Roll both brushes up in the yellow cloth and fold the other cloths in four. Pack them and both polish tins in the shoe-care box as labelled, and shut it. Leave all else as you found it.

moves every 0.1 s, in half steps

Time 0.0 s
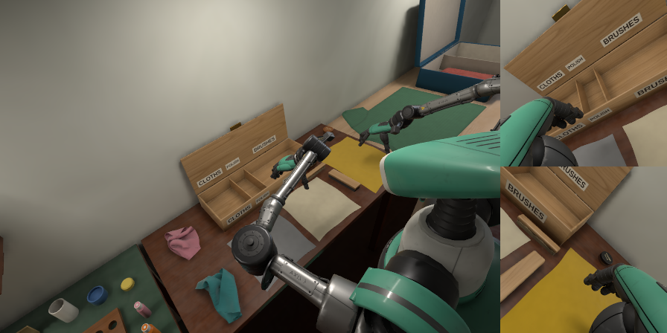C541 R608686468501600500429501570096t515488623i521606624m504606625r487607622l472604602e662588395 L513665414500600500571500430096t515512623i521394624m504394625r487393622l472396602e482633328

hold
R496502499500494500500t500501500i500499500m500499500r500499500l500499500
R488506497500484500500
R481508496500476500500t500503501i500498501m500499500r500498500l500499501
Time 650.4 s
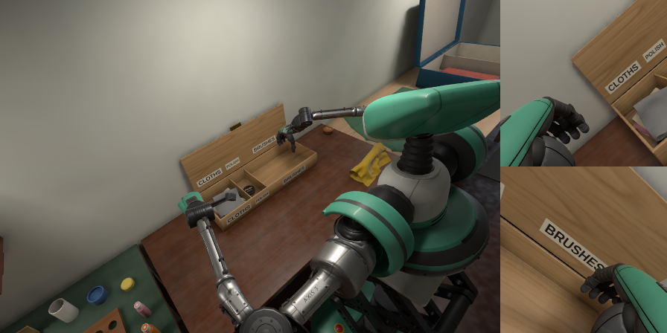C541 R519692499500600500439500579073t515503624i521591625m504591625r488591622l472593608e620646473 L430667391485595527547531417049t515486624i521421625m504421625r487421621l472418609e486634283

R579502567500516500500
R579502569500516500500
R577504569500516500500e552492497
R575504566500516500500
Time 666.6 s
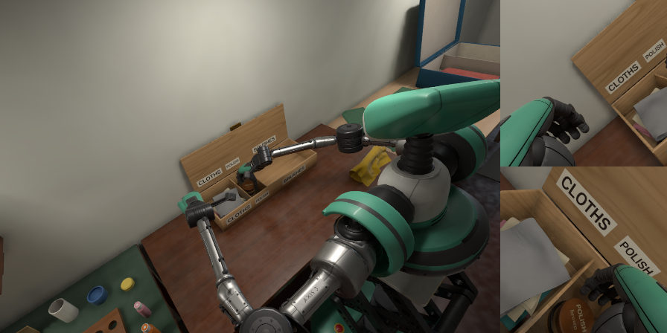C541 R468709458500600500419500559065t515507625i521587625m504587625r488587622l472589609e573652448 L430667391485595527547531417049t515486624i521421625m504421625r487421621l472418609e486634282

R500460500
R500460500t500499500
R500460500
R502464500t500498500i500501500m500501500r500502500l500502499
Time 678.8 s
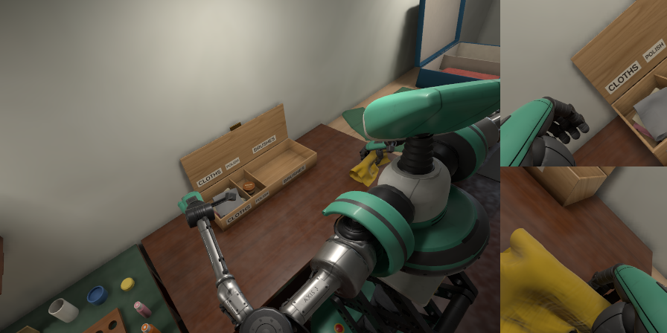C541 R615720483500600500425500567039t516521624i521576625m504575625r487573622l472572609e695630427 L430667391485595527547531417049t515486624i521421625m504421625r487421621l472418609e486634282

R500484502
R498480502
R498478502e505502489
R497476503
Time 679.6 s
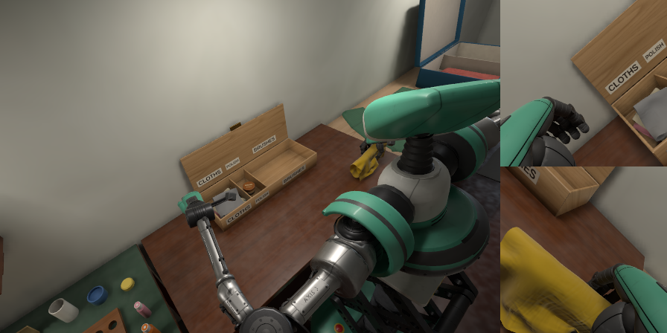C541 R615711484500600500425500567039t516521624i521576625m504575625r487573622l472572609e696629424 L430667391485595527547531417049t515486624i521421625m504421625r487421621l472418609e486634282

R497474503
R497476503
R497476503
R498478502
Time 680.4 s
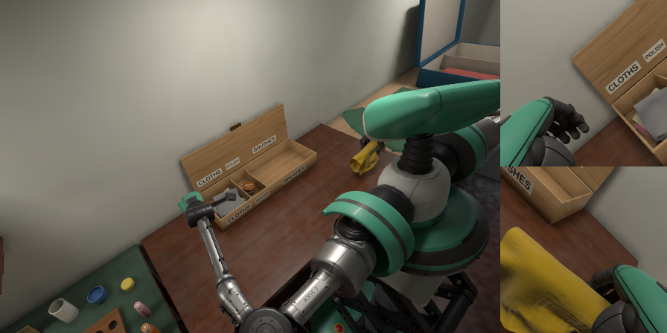C541 R614704485500600500425500567039t516521624i521576625m504575625r487573622l472572609e696628422 L430667391485595527547531417049t515486624i521421625m504421625r487421621l472418609e486634282

hold
hold
R493492503
R487482503
R482472506500502500500
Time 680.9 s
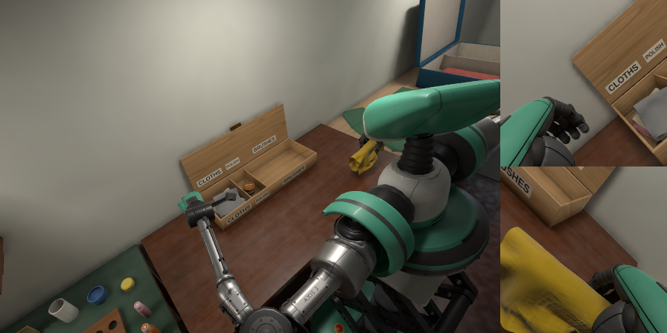C541 R612702486500600500425500567039t516521624i521576625m504575625r487573622l472572609e696628423 L430667391485595527547531417049t515486624i521421625m504421625r487421621l472418609e486634282

R482466506
R480464508
R476462507500502500500
R473460508r500496500
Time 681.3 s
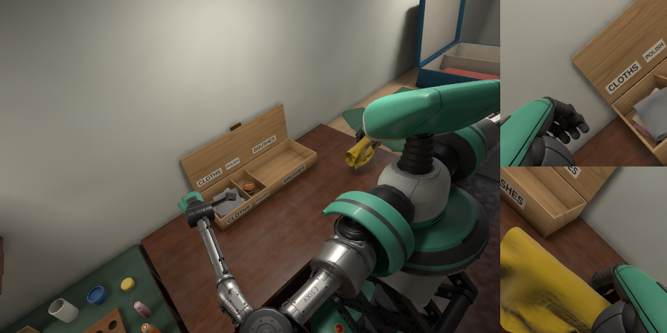C541 R608696487500600500426500568039t516521624i521576625m504575625r487573622l472572609e695629425 L430667391485595527547531417049t515486624i521421625m504421625r487421621l472418609e486634283

R472460508
R471464510500502500500
R469470509
R467476509500502500500
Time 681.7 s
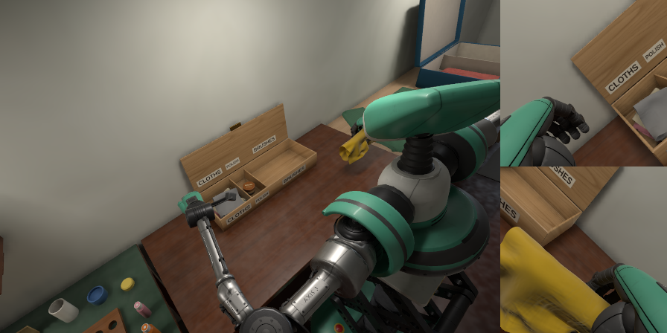C541 R602688489500600500427500569039t516521624i521576625m504575625r487573622l472572609e693630431 L430667391485595527547531417049t515486624i521421625m504421625r487421621l472418609e486634282

R465482508
R461490508500502500500
R457494509
R451496507500502500500
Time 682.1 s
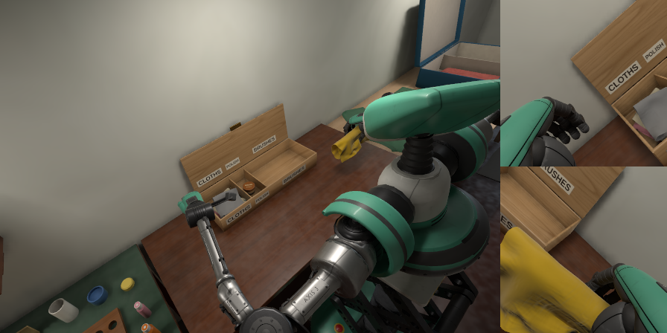C541 R595687491500600500428500569039t516521624i521576625m504575625r487573622l472572609e689632439 L430667391485595527547531417049t515486624i521421625m504421625r487421621l472418609e486634282

R445494508502502500500
R437496506502504500500
R431496505
R425496503500502500500
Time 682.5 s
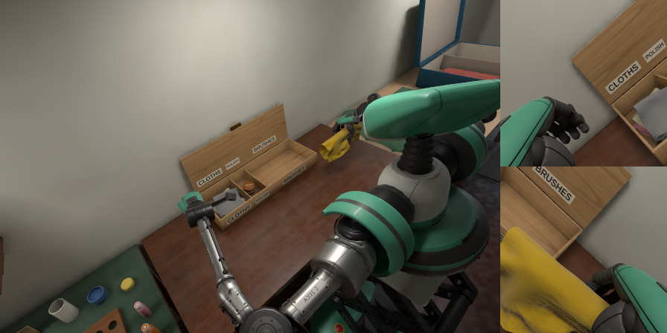C541 R580686492500600500429500571039t516521624i521576625m504575625r487573622l472572609e681636450 L430667391485595527547531417049t515486624i521421625m504421625r487421621l472418609e486634282

R423494505500502500500
R419496504500504502500i500491499
R417496504e428512553
R415496503502502500500
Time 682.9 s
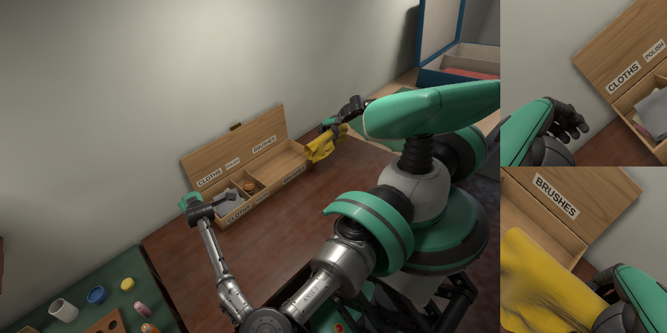C541 R566686493500600500431500572039t516521624i521576626m504575625r487573622l472572609e667640462 L430667391485595527547531417049t515486624i521421625m504421625r487421621l472418609e486634283

R415494503502502500500
R415496503500504500500t500515497l500499500
R415496503
R416496501
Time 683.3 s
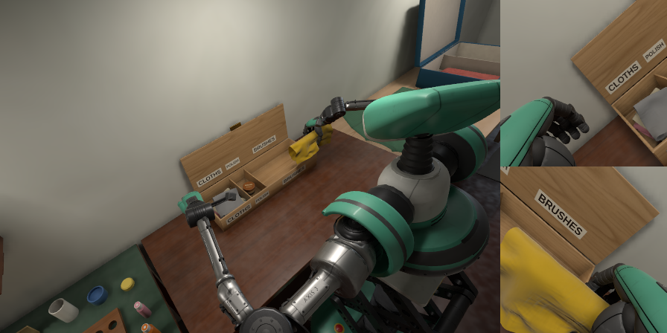C541 R548685494500600500432500574039t516521624i521576626m504575625r487573622l472571609e650642470 L430667391485595527547531417049t515486624i521421625m504421625r487421621l472418609e486634282

R418496502502502502500
R420496502502504502500
R424498501
R430498500500502500500
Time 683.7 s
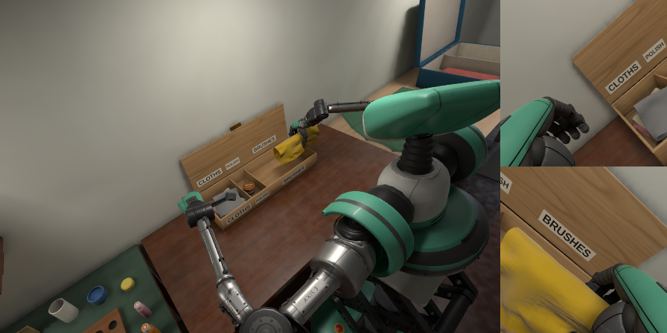C541 R530685494500600500434500575039t516521624i521576626m504575625r487573622l472571609e634643474 L430667391485595527547531417049t515486624i521421625m504421625r487421621l472418609e486634282

R434498499500502500500
R440498501e438494500
R447498500502502500500
R455496500
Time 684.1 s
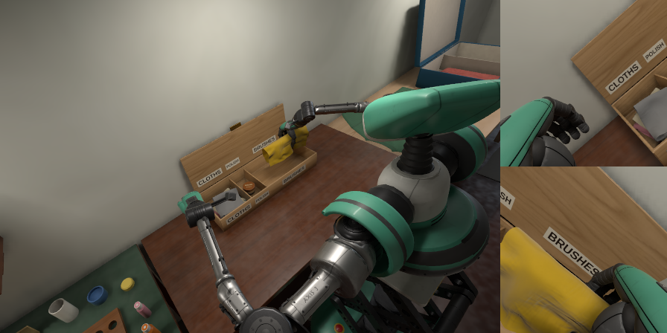C541 R519685494500600500435500576039t516521624i521576626m504575625r487573622l472571609e621643474 L430667391485595527547531417049t515486624i521421625m504421625r487421621l472418609e486634282

R461498499500502500500m500495499
R467500501500502502500
R471504500
R476508499502502500500
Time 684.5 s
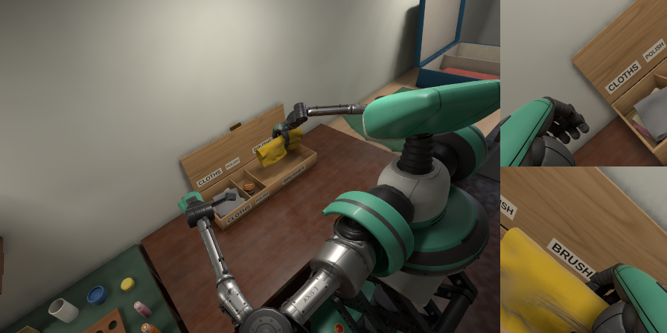C541 R511686494500600500436500576039t516521624i521576626m504575625r487572622l472571609e613643473 L430667391485595527547531417049t515486624i521421625m504421625r487421621l472418609e486634283

R478512499
R478514499500502500500
R480516499
R482516500
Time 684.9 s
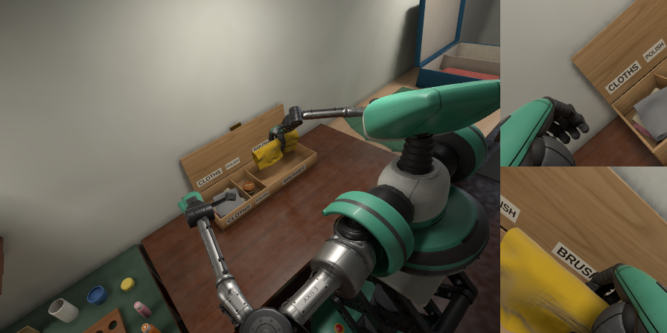C541 R507689494500600500436500577039t516521624i521576626m504575625r487572622l472571609e608644472 L430667391485595527547531417049t515486624i521421625m504421625r487421621l472418609e486634283

R484516500
R486512499
R490510500
hold
